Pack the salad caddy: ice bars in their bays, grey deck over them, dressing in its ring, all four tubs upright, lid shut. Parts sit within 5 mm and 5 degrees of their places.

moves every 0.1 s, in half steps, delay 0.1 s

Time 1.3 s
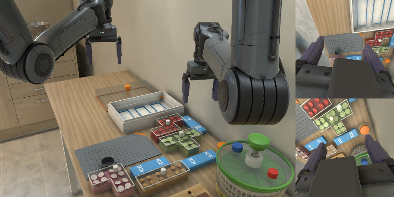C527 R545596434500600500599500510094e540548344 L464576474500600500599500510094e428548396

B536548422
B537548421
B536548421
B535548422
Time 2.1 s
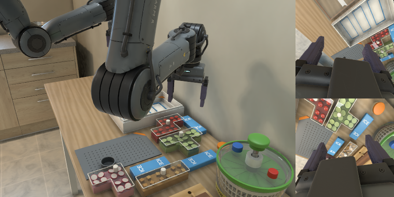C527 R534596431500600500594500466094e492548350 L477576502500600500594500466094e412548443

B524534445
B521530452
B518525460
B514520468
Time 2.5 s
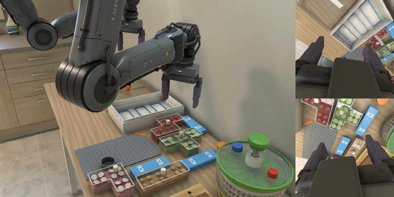C527 R529596431500600500587500450094e472548360 L486576511500600500587500450094e411548468

B509514477
B505508487
hold
hold
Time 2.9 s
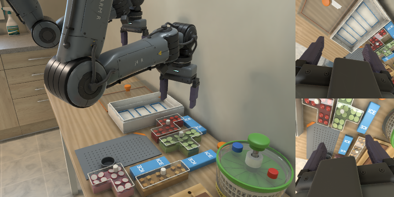C527 R528596431500600500584500446094e467548363 L489576513500600500584500446094e412548473

hold
hold
R503502500500500500463 L497500500
R515518495500502500500 L480506498
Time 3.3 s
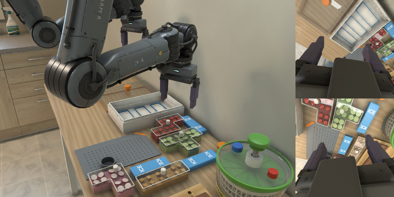C527 R528596431500600500584500446094e468548363 L489576512500600500584500446094e412548473

R534538488500506500500 L457512492501500499500
R556556479500518500500 L426516487507500496500
R577566474500532500500 L404518485511500494500
R582570473500542500500 L392518485515500490500
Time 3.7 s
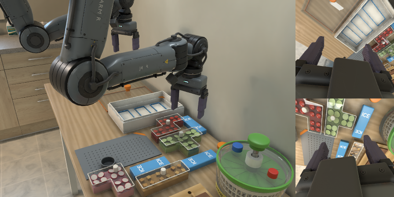C527 R540608426499600500576501435072e468551371 L473579510503600505584500446094e396553468

R582570473500546497500 L391516484520500488500
R572574475500544497500 L388516484521500487500
R558576481499538499500 L391514487522500485500
R535566489499524499500 L392516488527500484500
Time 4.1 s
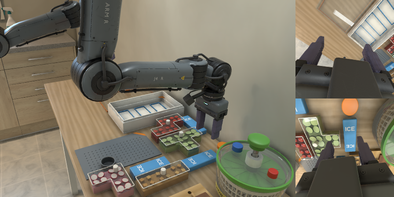C527 R554623422499600501554501416057e474553380 L452582507512597519584500446094e371553460

R517550494500512497500 L395520488528500482500
R504528499 L406526488525500485500
L423532490521500487500e375404552
R503498503 L449536498515500490500e431438525
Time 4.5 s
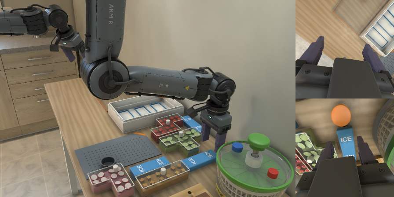C527 R557632421500600500546500411057e478554384 L428588504525589539584500446094e328532460

L474536495508500494500
L491522497
hold
hold
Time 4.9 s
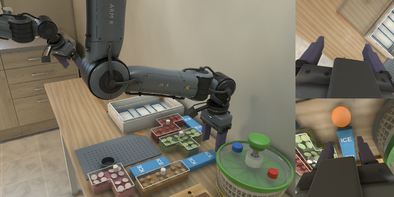C527 R558631421500600500547500411057e478554384 L425592503527586542584500446094e325529460

hold
R500514497499500501500
R500530497
R500540497
R500542497500502500500
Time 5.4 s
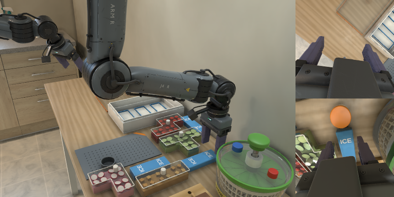C527 R558636420500600500547500411057e479554385 L425592503527587542584500446094e325529460

R501536499
R500528500500500500500
R500516500
R500508500 L499500501
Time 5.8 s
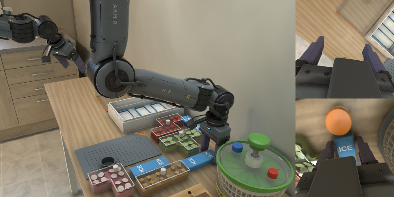C527 R557643420499600499546500411057e481554387 L425592503527587542584500446094e325529460

hold
R500502500 L500500500
hold
hold
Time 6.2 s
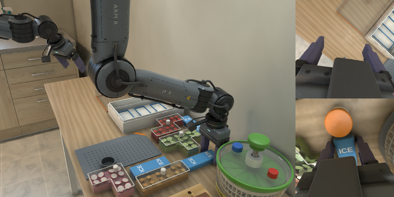C527 R558644420500600500546500411057e481554387 L425592503527587542584500446094e325529460

R500500500500500500460
R500500500500500500460
R500500500500500500460
R500500500500500500460
R500500500500500500490
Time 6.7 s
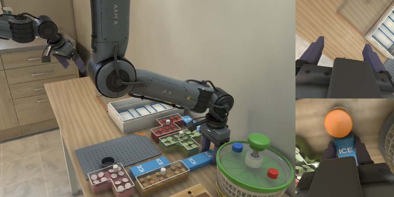C527 R558644420500600500546500411045e481554387 L425592503527587542584500446094e325529460

R500500500500500500490
R500496500500500500490
R500474500
R497450503500498500500
R488434516500492500500
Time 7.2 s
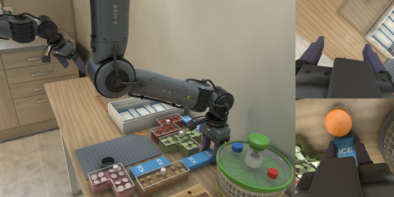C527 R558640420500600500546500411044e479554385 L425592503527587542584500446094e325529460

R474430536500482500500
R456440560499468501500
R444456579499458501500
R438468587501454501500
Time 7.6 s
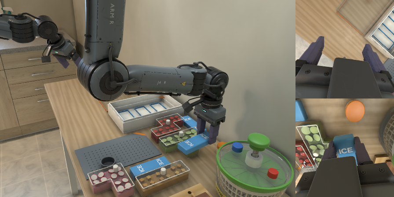C527 R550626430500600499562499421044e478553379 L425592503527587542584500446094e325529460

R434478589501452501500
R432484590501450501500
R435486590500452500500
R435490593500452500500
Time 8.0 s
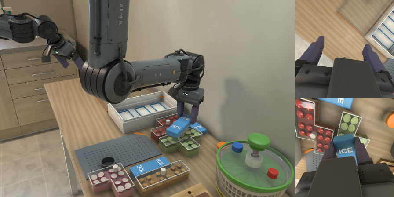C527 R537622447500600499584500445044e481554378 L425592503527587542584500446094e325529460

R435494590500452503500
R434496592500452503500
R434498592500452500500
R435502590500452500500
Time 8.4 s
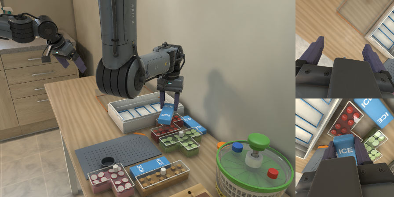C527 R520621470500600499599500484044e490554388 L425592503527587542584500446094e325529460

R434504592501452501500
R432506593501452501500
R435512588500452500500
R441520582500456500500
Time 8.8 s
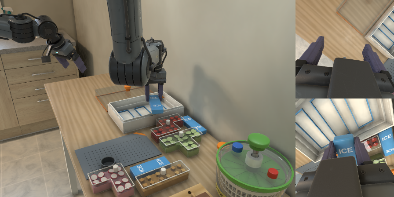C527 R506622491500600499598500522044e493552405 L425592503527587542584500446094e325529460

R446528573501462501500
R464544549501474501500
R483560520500488500500
R496560504500496500500
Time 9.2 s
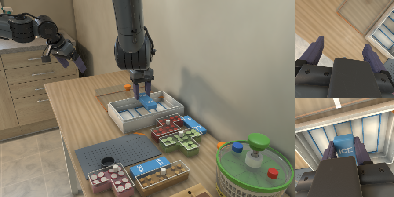C527 R496631504500600500589500546044e493548419 L425592504527587542584500446094e325529460

R500548500
R500526500
hold
hold
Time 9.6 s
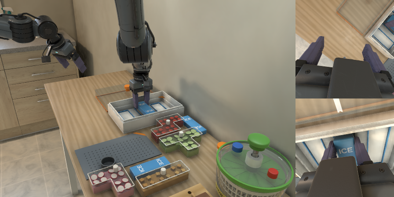C527 R495639504500600500588500547044e494547423 L425592503527587542584500446094e325529460

hold
hold
R501504499
R501508499
R500508500
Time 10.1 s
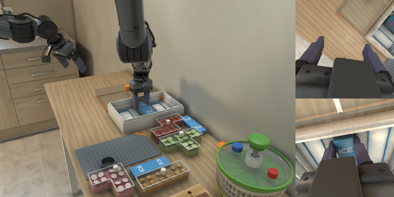C527 R496640504500600500589500546044e494546423 L425592503527587542584500446094e325529460

R500508500
R500510500
R501508501
R500504500
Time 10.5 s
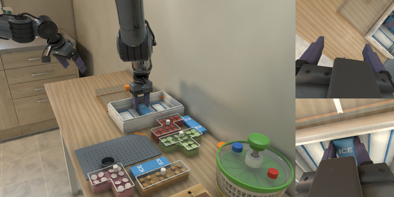C527 R495642504500600500589500546044e494546424 L425592503527587542584500446094e325529460

hold
R500500500
hold
R500500500499500501513
hold
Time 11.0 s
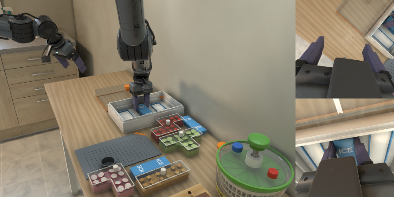C527 R495643504500600499589500546044e494545425 L425592503527587542584500446094e325529460

hold
hold
hold
hold
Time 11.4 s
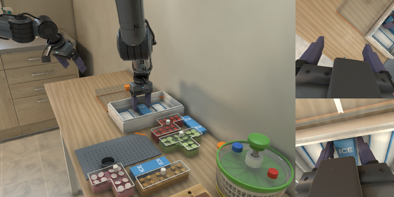C527 R495643504500600499589501546057e494545425 L425592503527587542584500446094e325529460

R500498500
R501480501
R506460497
R525448483501500496500
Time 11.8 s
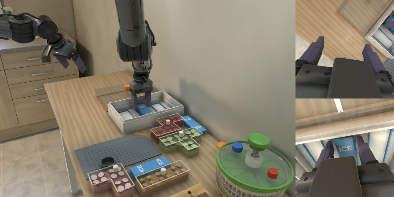C527 R496638504500600499589501546057e494547422 L425592503527587542584500446094e325529460

R550446465503500494500
R575456448504500493500
R594468437504500493500
R602480432503500491500
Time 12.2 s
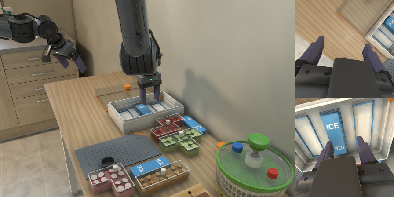C527 R508629496504600502589495546057e497551410 L425592503527587542584500446094e325529460

R605488431504500490500
R602496432504500490500
R601502433505500491500
R594508437505500491500
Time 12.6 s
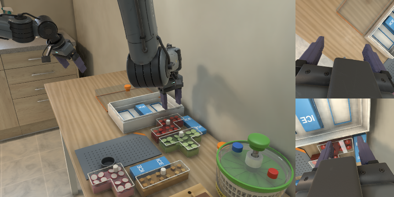C527 R534627478512599506588487546057e504553391 L425592503527587542584500446094e325529460

R582516443503500491500
R559520462503500494500e514498474
R535520478503500497500
R513514490
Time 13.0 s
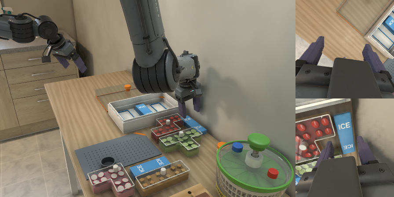C527 R548631469516598508587482546057e508552384 L425592503527587542584500446094e325529460

hold
hold
hold
R503514500
R506530503500500497500
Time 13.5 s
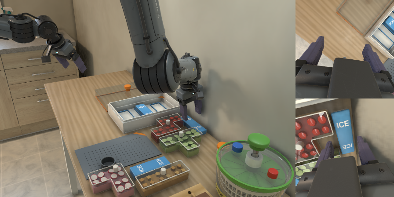C527 R548632469516598508587482546057e508552384 L425592503527587542584500446094e325529460

R506538503
R507540504
R504536504
R503526503
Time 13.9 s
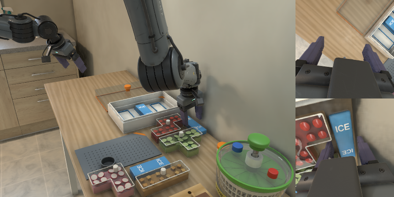C527 R550639469518598508587481546057e511552387 L425592503527587542584500446094e325529460

R501516501
R501508501
R503504503
hold
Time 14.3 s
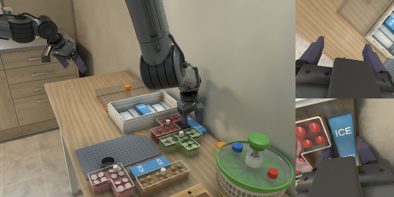C527 R550643470518598508587481546057e512551389 L425592503527587542584500446094e325529460

hold
hold
R501500501501500501460
R501500501501500501460
R503500503500500500460
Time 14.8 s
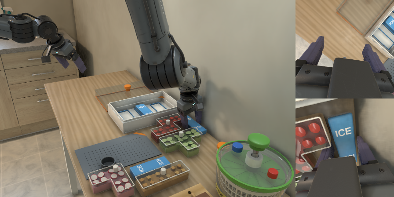C527 R550643470517598508587481545057e512551389 L425593503527587542584500446094e325529460

hold
R501500501500500500460
R499500499500500500490
R499488499500500500490
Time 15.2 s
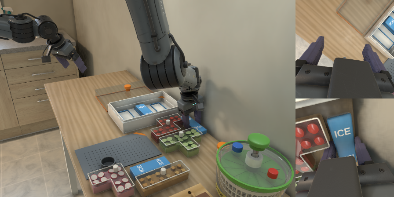C527 R550643470518598508587481545046e512551389 L425592503527587542584500446094e325529460

R500468500500500500490
R501444501
R500424500
R490428510
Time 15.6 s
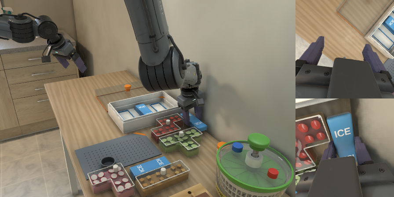C527 R550634470518598509587480545046e510552385 L425592503527587542584500446094e325529460

R472448532
R450468558
R432482579
R421492591
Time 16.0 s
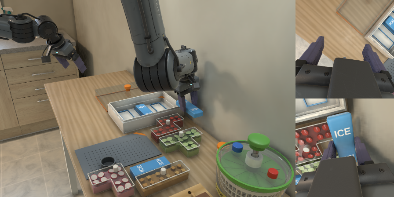C527 R544624477518598508587480545046e508552388 L425592503527587542584500446094e325529460

R417498595
R422506586
R431516575
R452532553
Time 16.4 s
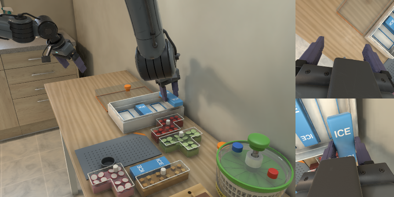C527 R524625499518598508587480545046e507550409 L425592503527587542584500446094e325529460

R475550529
R493556507
R499550501
R500534500
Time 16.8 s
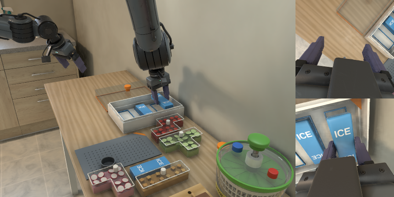C527 R519634504518598508587480545046e506548415 L425592503527587542584500446094e325529460

R500512500
hold
hold
R501500499
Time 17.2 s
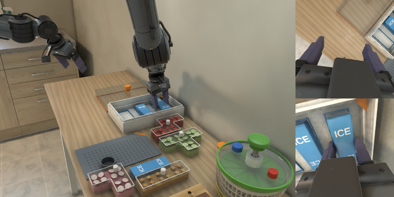C527 R519638504518598508587480545046e505547417 L425592503527587542584500446094e325529460

hold
hold
R500500500
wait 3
R499504501
R499508501
R499508501
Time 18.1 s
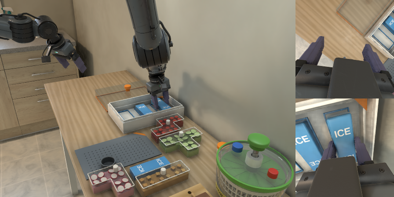C527 R519639504518598508587481545046e505547418 L425592503527587542584500446094e325529460

R499508501
R500510500
R500508500
R500504500
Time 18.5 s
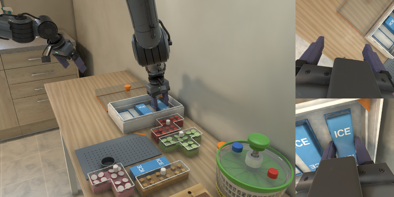C527 R519642504518598508587481545046e505547419 L425592503527587542584500446094e325529460

hold
hold
R500500500500500500511
hold
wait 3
